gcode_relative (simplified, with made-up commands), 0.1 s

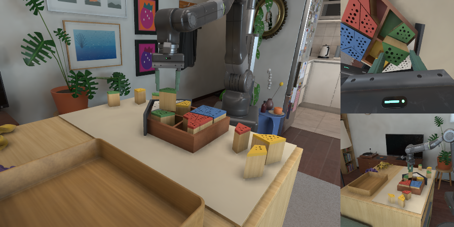R 526 -214 176, 1 1 -100, 44 -90 0, 59. Base. Camera 1226 74 354, -87 -34 -35, -37 93 2

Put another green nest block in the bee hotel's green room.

G91 G1 X-0.3 Y-0.3 Z-5.8 A0.0 B0.0 C0.0 S48.9
